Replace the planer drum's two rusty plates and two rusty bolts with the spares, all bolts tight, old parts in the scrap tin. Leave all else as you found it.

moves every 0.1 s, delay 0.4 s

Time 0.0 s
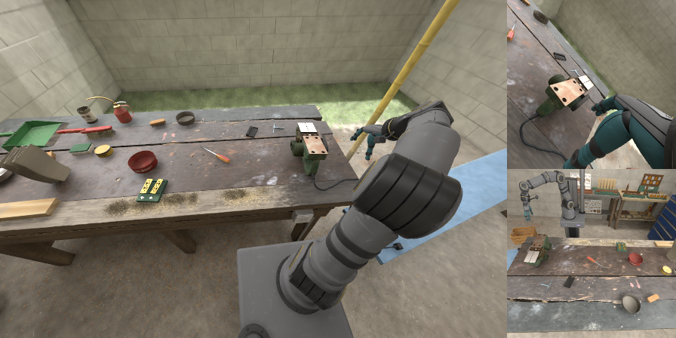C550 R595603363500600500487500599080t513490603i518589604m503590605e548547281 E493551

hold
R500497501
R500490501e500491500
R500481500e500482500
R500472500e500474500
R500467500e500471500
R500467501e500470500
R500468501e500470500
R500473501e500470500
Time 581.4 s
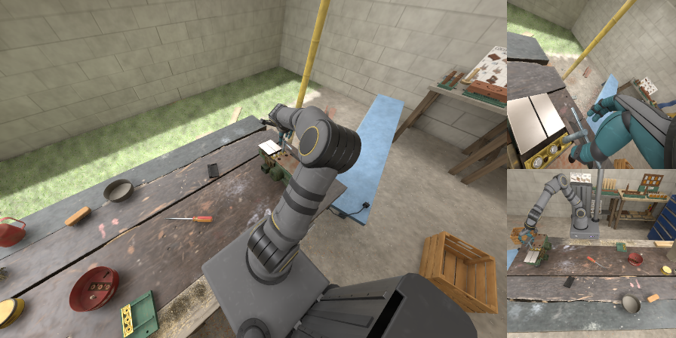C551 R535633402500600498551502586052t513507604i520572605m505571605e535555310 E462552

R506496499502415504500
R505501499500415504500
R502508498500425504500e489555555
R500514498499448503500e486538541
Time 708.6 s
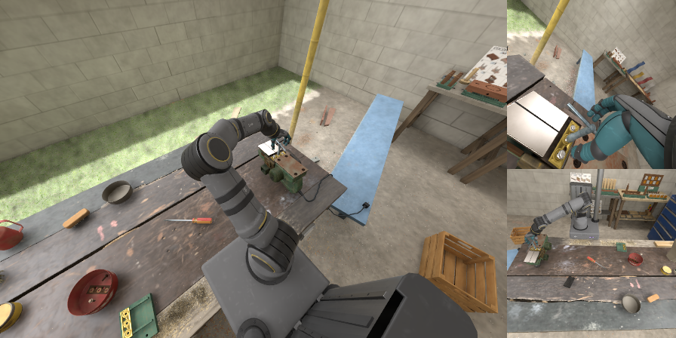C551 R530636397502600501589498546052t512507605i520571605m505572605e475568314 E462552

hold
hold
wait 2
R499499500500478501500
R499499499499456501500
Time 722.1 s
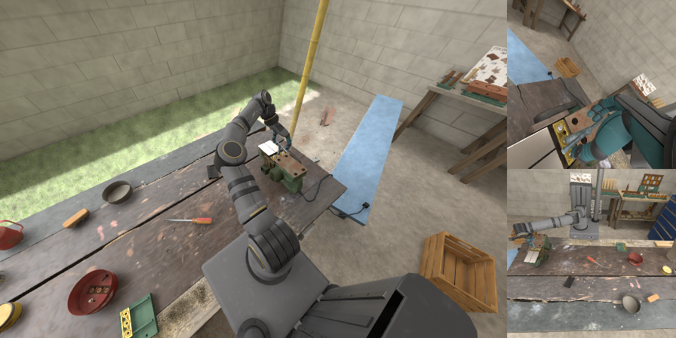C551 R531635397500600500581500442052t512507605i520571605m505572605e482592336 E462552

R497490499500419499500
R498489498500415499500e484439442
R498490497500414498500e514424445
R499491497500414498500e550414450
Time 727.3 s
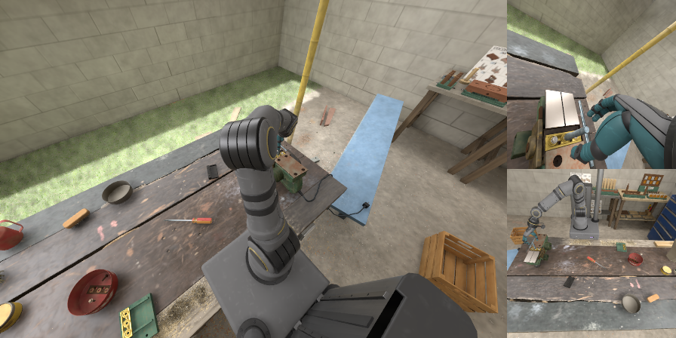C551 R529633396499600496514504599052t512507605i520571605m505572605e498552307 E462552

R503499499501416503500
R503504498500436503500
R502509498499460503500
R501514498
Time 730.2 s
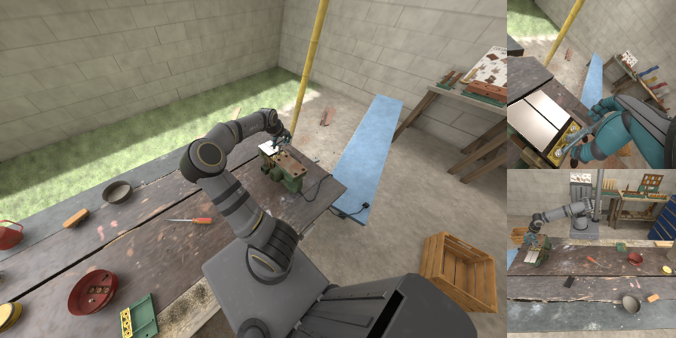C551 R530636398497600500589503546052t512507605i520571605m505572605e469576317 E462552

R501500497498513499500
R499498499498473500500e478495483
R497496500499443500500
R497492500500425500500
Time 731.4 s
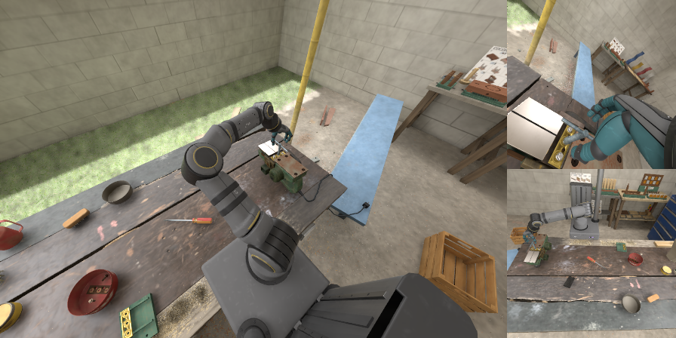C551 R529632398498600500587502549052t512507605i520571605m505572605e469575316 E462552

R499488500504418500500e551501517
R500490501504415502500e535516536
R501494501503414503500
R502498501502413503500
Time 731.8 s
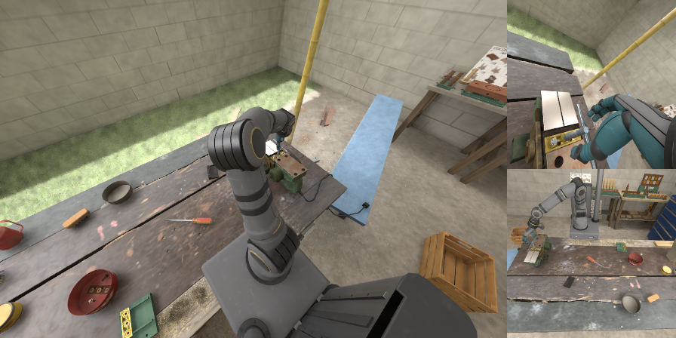C551 R529633396499600496522504597052t512507605i520571605m505572605e497552308 E462552

R503501499501419503500
R503506498500440503500
R502510497
R501515498
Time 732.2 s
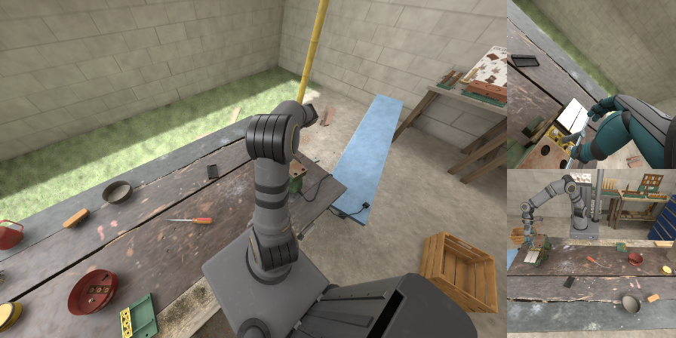C551 R529630396502600498441503581052t512507605i520571605m505572605e510554315 E462552

R500517499499500501500
R499513500500525500500
R498508501500551500500
R497502501500571500500e474463458
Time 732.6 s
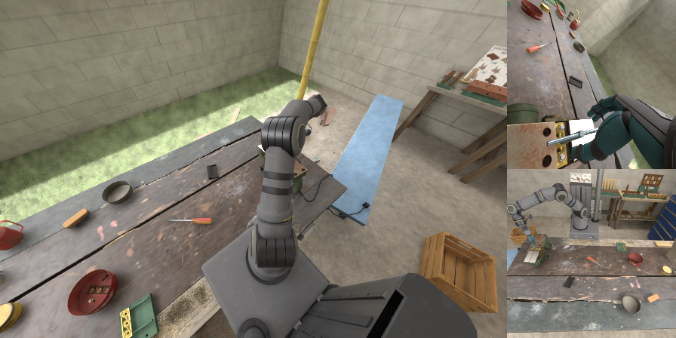C551 R530631396501600500403501523052t512507605i520571605m505572605e517564327 E462552

R498500501500581500500
R499500501500584500500
R500500500500585500500
R500501500500583500500e457489469
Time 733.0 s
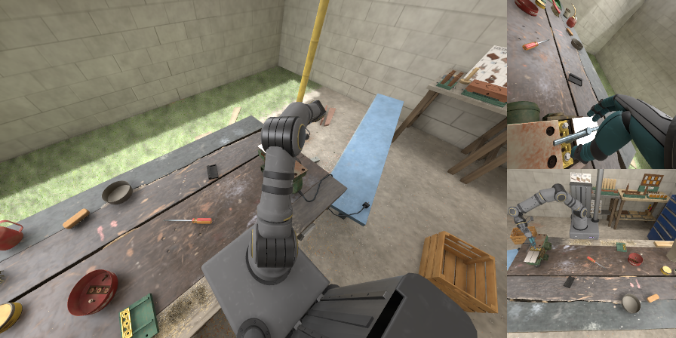C551 R529636396500600500407500538052t512507605i520571605m505572605e516563326 E462552

R500501502501580500500
R500499504502577499500
R500495506503577497500
R500491507503578496500
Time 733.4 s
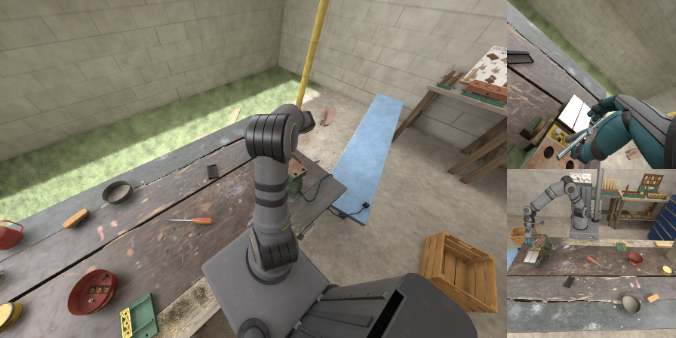C551 R529636396500600498467502594052t512507605i520571605m505572605e508553313 E462552

R499490506503581496500
R499493504502584496500e455596539
R500497502500586497500e490582547
R501500500499587497500
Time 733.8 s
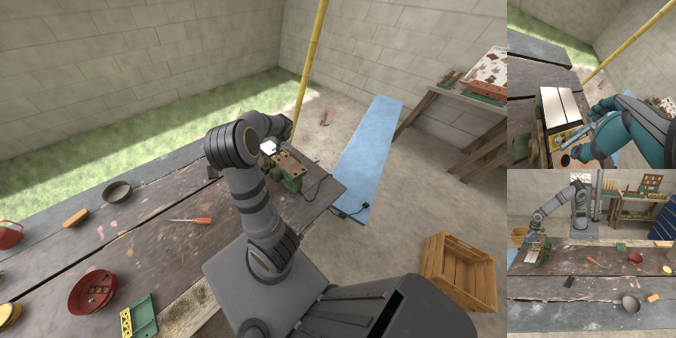C551 R530638396497600496547505588052t512507605i520571605m505572605e486558311 E462552

R502502499498587498500
R502502497498572497500
R503501497498547498500
hold
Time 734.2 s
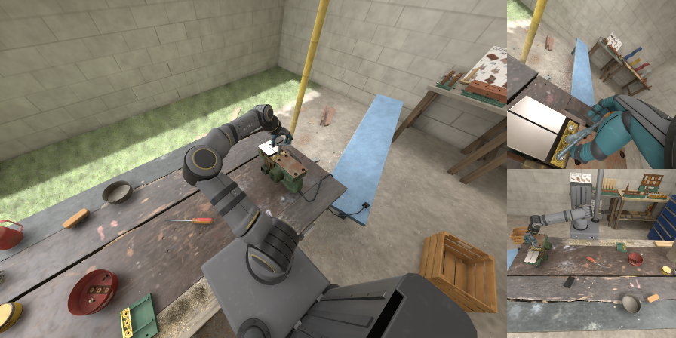C551 R530635398497600501597503523052t512507605i520571605m505572605e467585321 E462552

R500500498
R500500499499503500500
hold
hold
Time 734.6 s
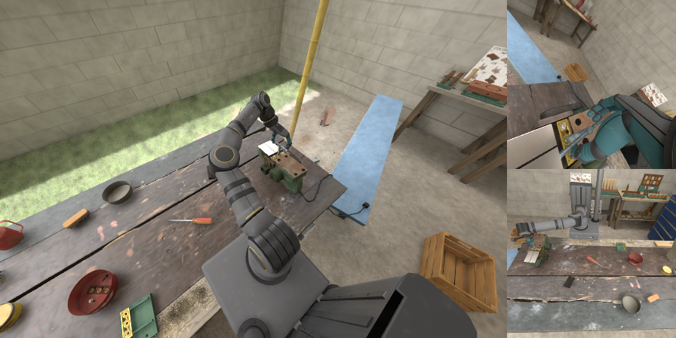C551 R530636398500600501585501448052t512507605i520571605m505572605e479596335 E462552

R500500500500496500500
R499499501500475500500
R498497501500451501500e459489468
R497494501500431500500
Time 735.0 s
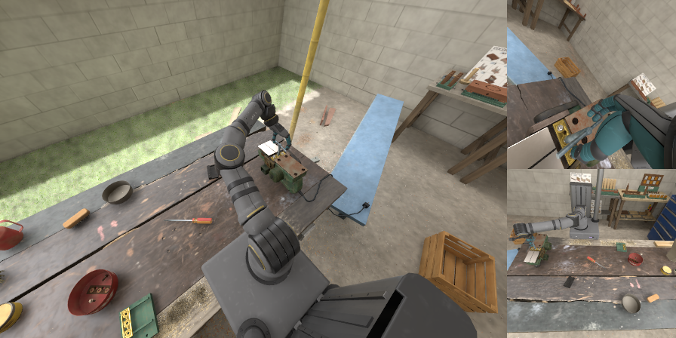C551 R531636397500600500581500441052t512507605i520571605m505572605e481596337 E462552

R497491499500420499500
R498488498500416499500
R498489497500415498500
R499490497500416498500e536410452
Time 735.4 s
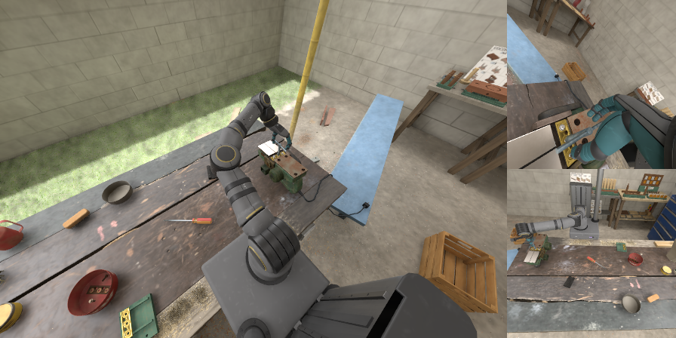C551 R530636398499600500590501457052t512507605i520571605m505572605e477595333 E462552

R499493496501417498500e572406458
R499496496501418499500e601415466
R500496496501418500500e607438477
R500493498503417500500e591466493
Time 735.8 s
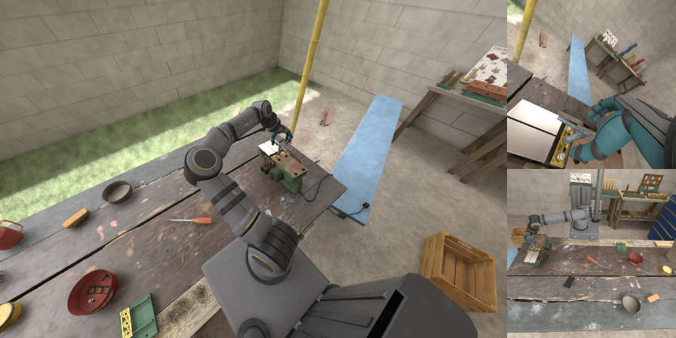C551 R530632398498600499592502539052t512507605i520571605m505572605e468580318 E462552

R500489500504415500500
R500490501505414501500
R501493501504413502500
R502497501502413503500
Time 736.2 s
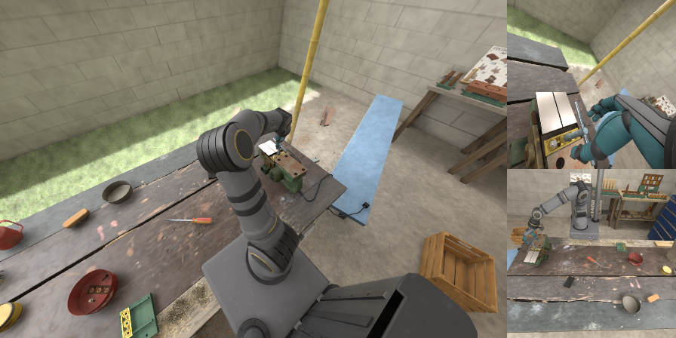C551 R529633396499600496531504595052t512507605i520571605m505572605e491554308 E462552

R503499499501415503500
R503504498500434503500
R502509497499458503500
R501514498
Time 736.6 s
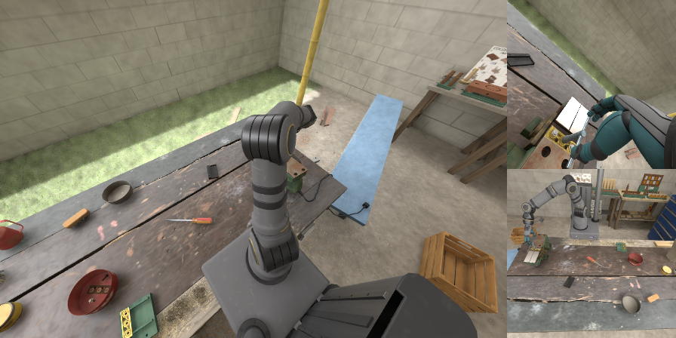C551 R529630396502600498446503584052t512507605i520571605m505572605e508553314 E462552

R500517499499494501500
R499514500500518500500e492494495
R499509501500544500500e482477478
R498504501500567500500e475465462
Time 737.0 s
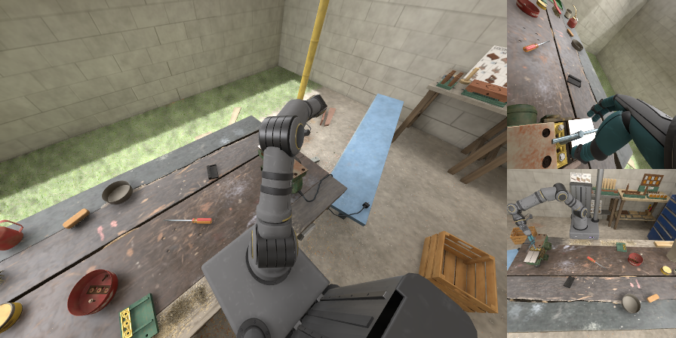C551 R530631396501600501403501525052t512507605i520571605m505572605e516564327 E462552

R498501500500579500500e472462452
R499500500500584500500
R499500500500585500500
R500500501500583500500
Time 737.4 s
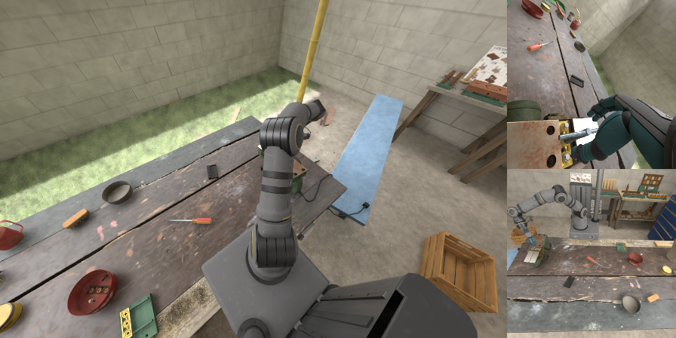C551 R529635396500600500406500533052t512507605i520571605m505572605e515564327 E462552

R500501502501580500500e441503481
R500500503502578499500
R500497505503577498500
R499492506503578497500
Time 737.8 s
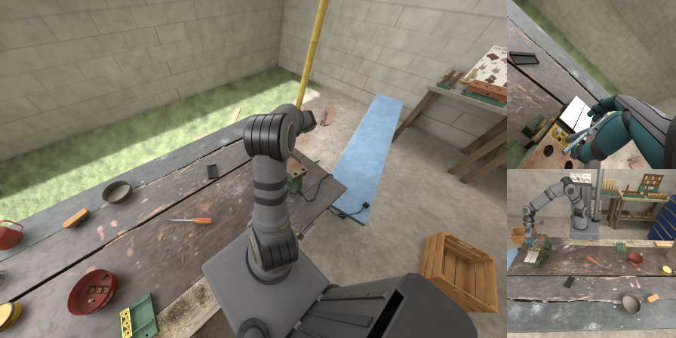C551 R529636396501600498461502592052t512507605i520571605m505572605e507553314 E462552

R499490506503580496500
R499492505502583496500
R500496503500586496500
R502500501499587497500
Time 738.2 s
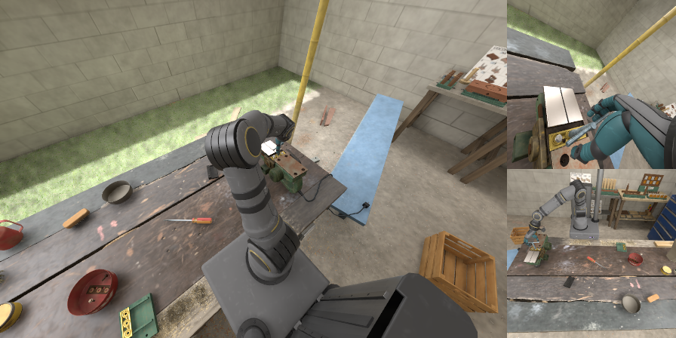C551 R530638396497600496542505591052t512507605i520571605m505572605e487558311 E462552

R503502499499587497500e541548557
R503502498498578497500
R503501497498555498500
R501501497498521499500
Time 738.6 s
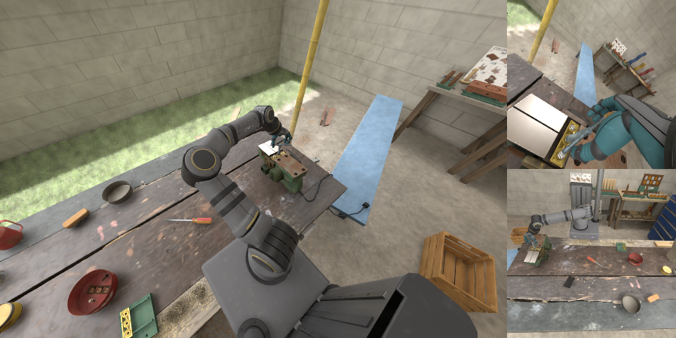C551 R530635398497600500595503530052t512507605i520571605m505572605e467584320 E462552

R500499498499481500500
R498497500499448500500e459487466
R497493500499428500500
R497490499500418499500
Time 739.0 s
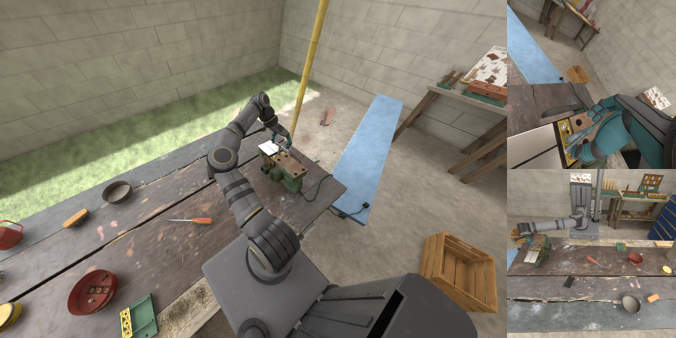C551 R530636398500600501587501450052t512507605i520571605m505572605e478596335 E462552

R498489498500415499500e480440446
R498490497500415498500
R499491496500416498500
R500493496500417498500
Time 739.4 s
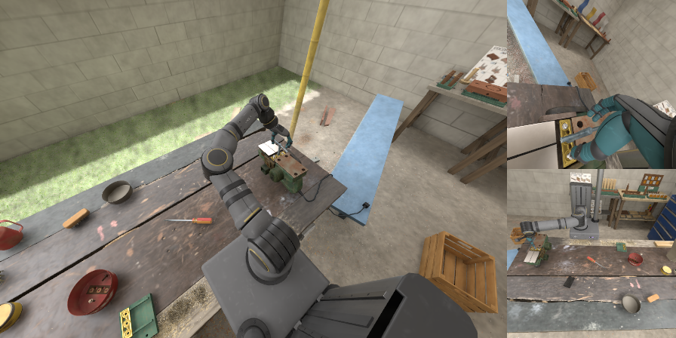C551 R530635398499600501598501480052t512507605i520571605m505572605e472593329 E462552

R500496496501418499500
R499495497502418499500e605443481
R499492499503417500500
R499489500504415500500
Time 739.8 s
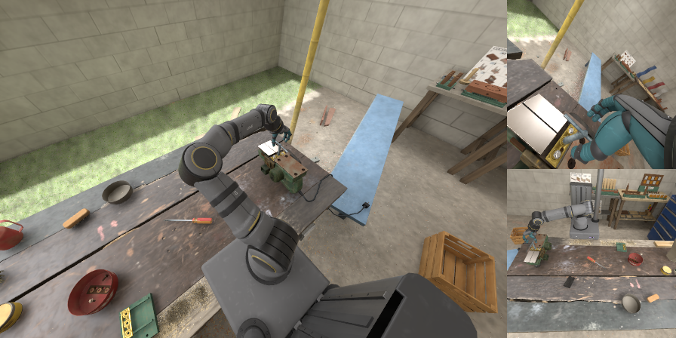C551 R529632398498600499577502563052t512507605i520571605m505572605e470573314 E462552

R500491501504414501500
R502494501503413502500
R503497500502413503500
R503500498500419503500
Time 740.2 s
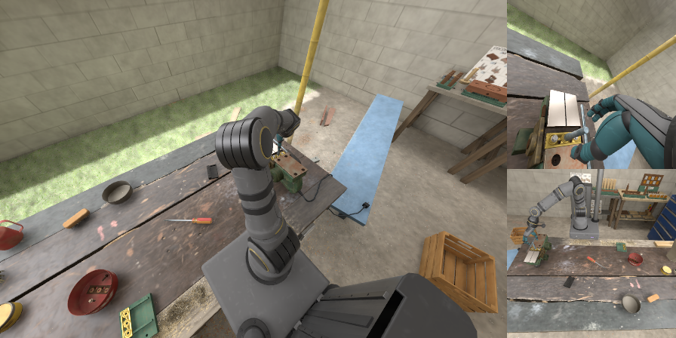C551 R529633396500600496504504600052t512507605i520571605m505572605e499552308 E462552

R503506497499441503500e522537541
R502511497499465503500
R501516498
R500517499
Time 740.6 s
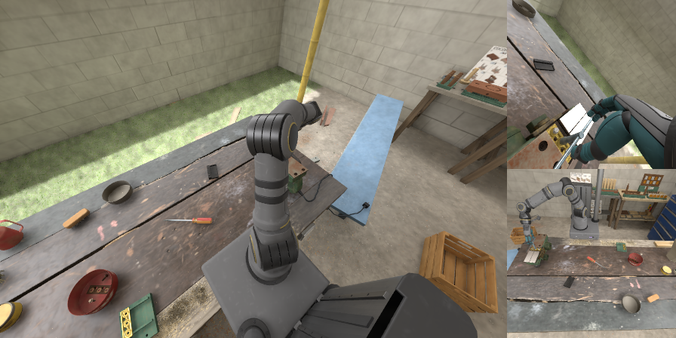C551 R529630396503600500424502566052t512507605i520571605m505572605e510557319 E462552

R500513500
hold
hold
hold
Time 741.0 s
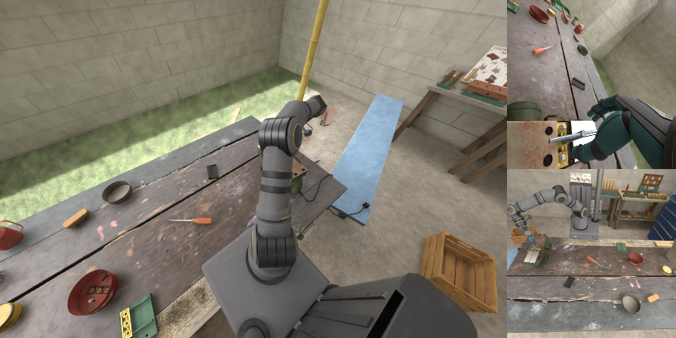C551 R530632396500600500402500520052t512507605i520571605m505572605e516566329 E462552

hold
R499500501500525500500
R498500501500550500500
R497499501500571500500
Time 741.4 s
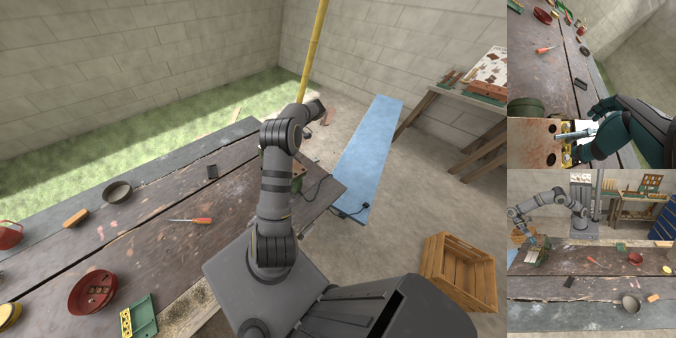C551 R530636396500600500402500519052t512507605i520571605m505572605e516567330 E462552

R498499500500581500500e470461450
R498500500500584500500
R499500501500585500500
R500501501500584500500
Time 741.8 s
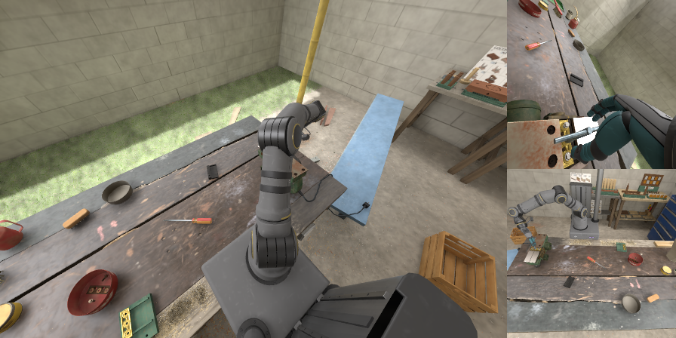C551 R529636396500600500407500536052t512507605i520571605m505572605e514564327 E462552

R501501502500582500500e431511486
R501499504502579499500
R500495505503578497500
R499491506503579496500
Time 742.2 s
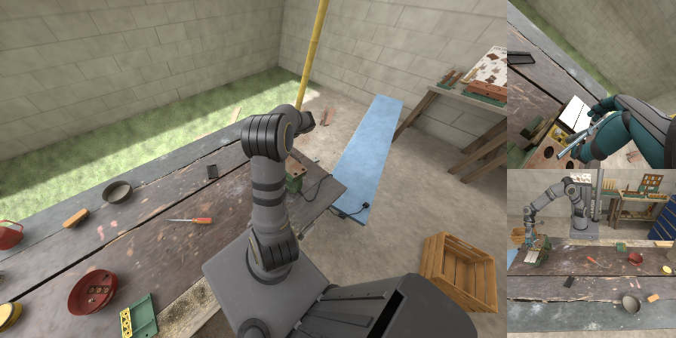C551 R529636396500600498465502594052t512507605i520571605m505572605e506553314 E462552

R499491506502582496500
R499494504501584496500
R500498502500586496500e496579546
R502501500499587497500
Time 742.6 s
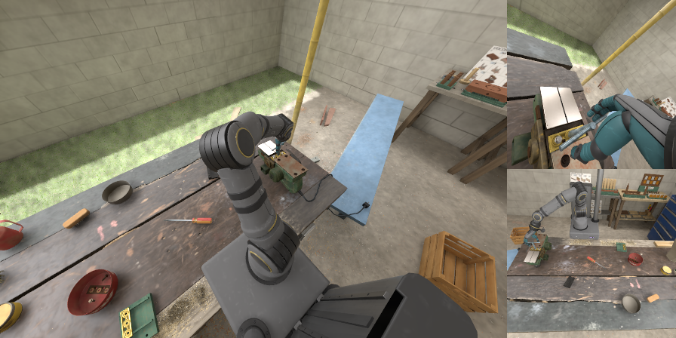C551 R530638396497600496547505588052t512507605i520571605m505572605e483560312 E462552

R503502499499587497500
R503502498498571498500
R503501497498547498500
R501499497498508499500e507506507
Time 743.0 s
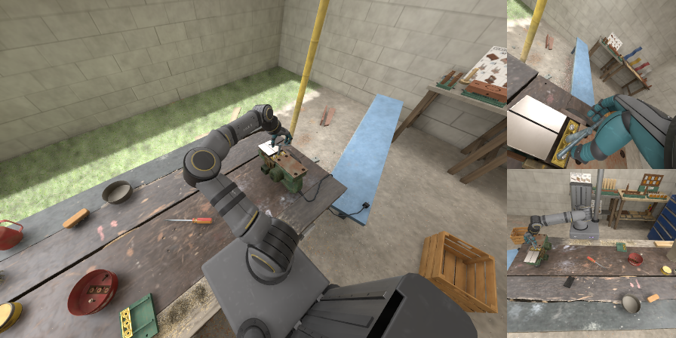C551 R530635398497600500597503523052t512507605i520571605m505572605e467587321 E462552

R499498499499470500500
R497495500500440500500
R497492500500424500500
R497490499500417499500e465453446
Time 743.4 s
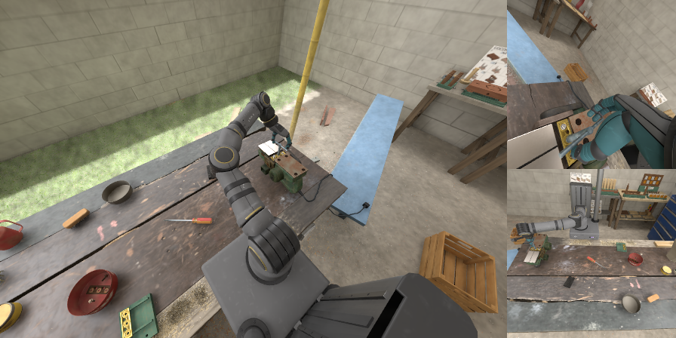C551 R530636398500600501585501448052t512507605i520571605m505572605e479596335 E462552

R498489498500415498500e487435447
R498490497500415498500e517417451
R499491496500416498500e552403456
R500495495500417499500e588404463
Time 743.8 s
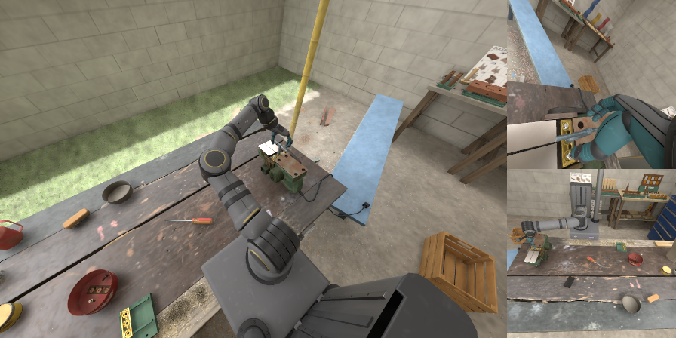C551 R530635398498600501599502487052t512507605i520571605m505572605e470593328 E462552

R500497496501416499500e608421473
R499495498502415500500e601450487
R499491499504414500500e578479505
R500489501505413501500
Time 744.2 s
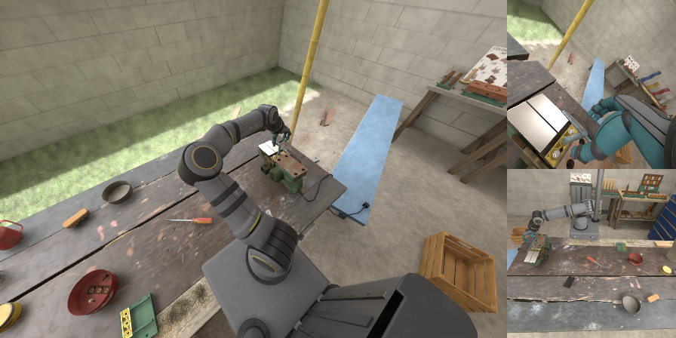C551 R529632398498600499573502568052t512507605i520571605m505572605e471571313 E462552

R501492501504413502500
R502495501503413502500
R502498499501413503500
R503502497500427503500
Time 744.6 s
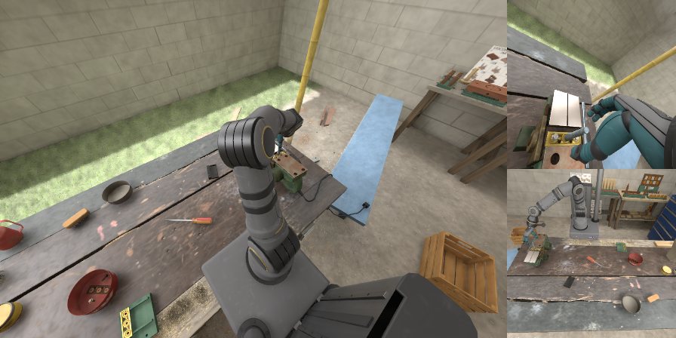C551 R529632396500600496495504600052t512507605i520571605m505572605e499552309 E462552

R503507497499451503500
R502513497
R500517498
R499516500500510501500e494499500
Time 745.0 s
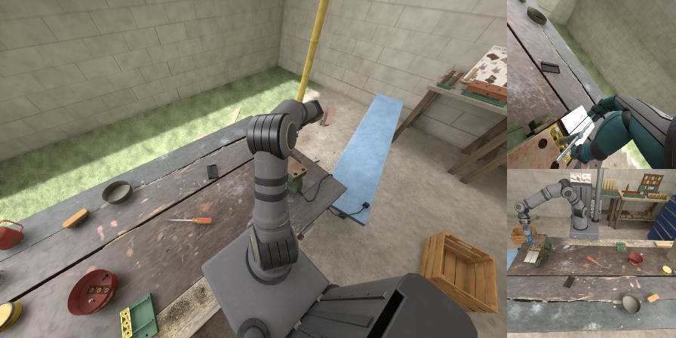C551 R529630396502600500419502558052t512507605i520571605m505572605e511559322 E462552

R499511501500536500500e484482484
R498505501500560500500e476468467
R498501501500575500500e472462455
R498500501500582500500
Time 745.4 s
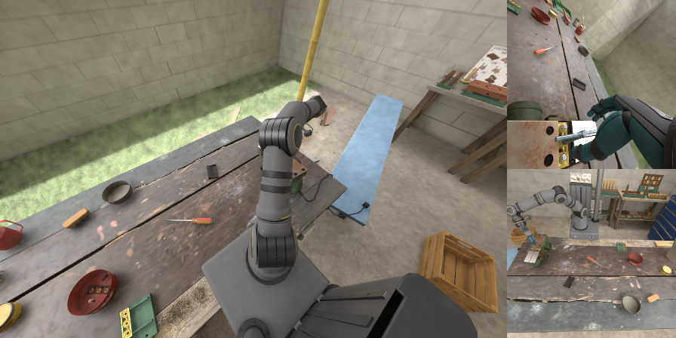C551 R530633396500600500402500520052t512507605i520571605m505572605e516566330 E462552

R499500501500585500500
R500501500500585500500
R500501501500583500500e444499475
R500500502501581499500
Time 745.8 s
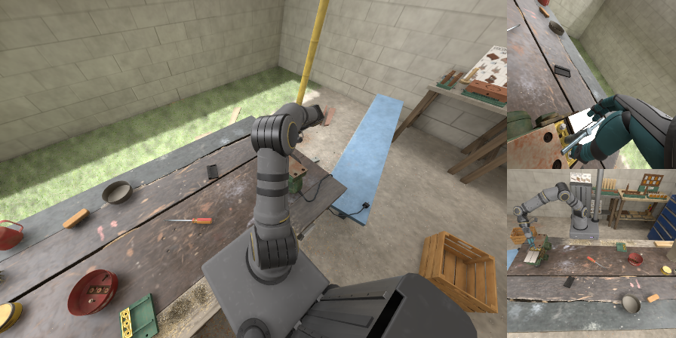C551 R529636396500600500421501562052t512507605i520571605m505572605e510560323 E462552

R500497505502579498500
R500493506503578497500
R499491506503580496500
R499493505502583496500
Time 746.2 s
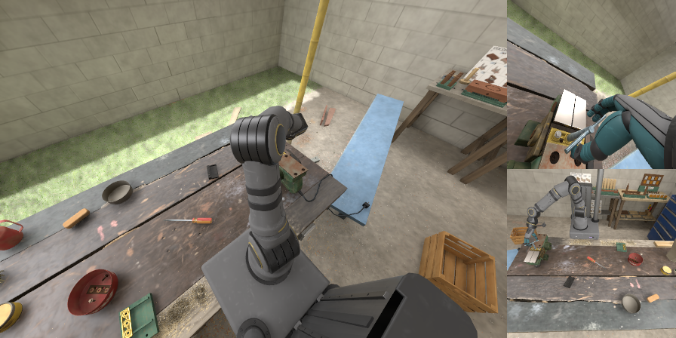C551 R529637396499600497497503600052t512507605i520571605m505572605e500553311 E462552

R500496503501585496500e481588543
R502500501499587496500e512569549
R503502499499587497500
R503503498498581498500
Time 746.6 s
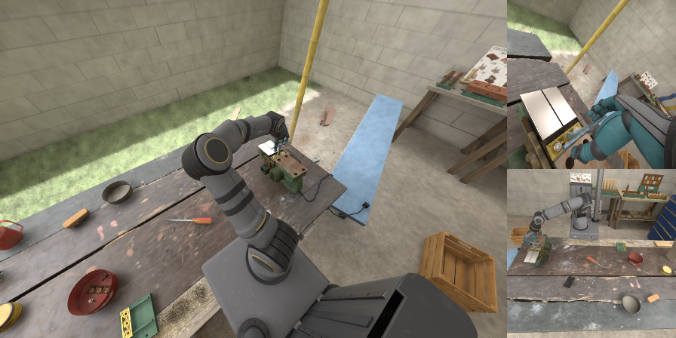C551 R530637397497600498571504570052t512507605i520571605m505572605e472571314 E462552

R503501497498560498500
hold
hold
hold
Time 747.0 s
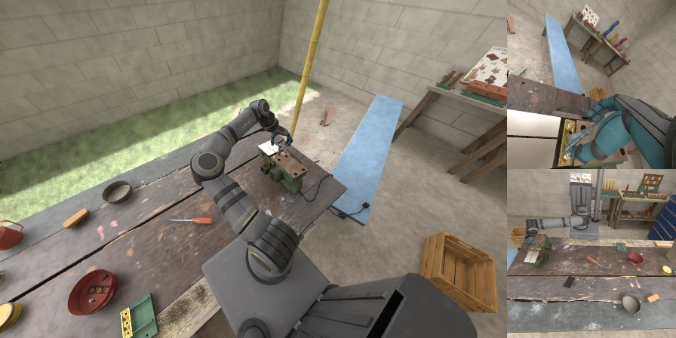C551 R530636398498600501599502490052t512507605i520571605m505572605e470594327 E462552

hold
hold
R499499501500475500500e476499485
R498497501500450501500
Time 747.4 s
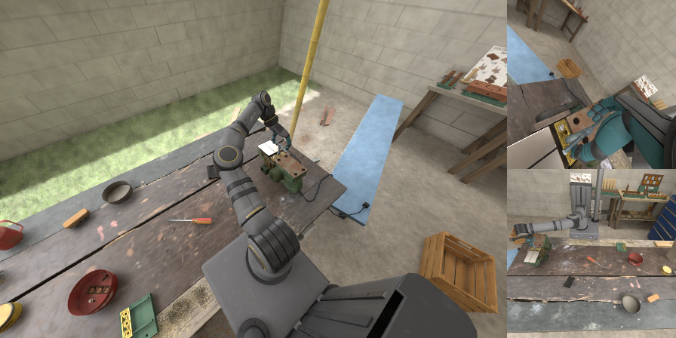C551 R530636397500600500582500442052t512507605i520571605m505572605e481597337 E462552

R497494501500429500500
R497491499500419499500e454466447
R498489498500415498500e471449446
R498489497500414498500e496429449
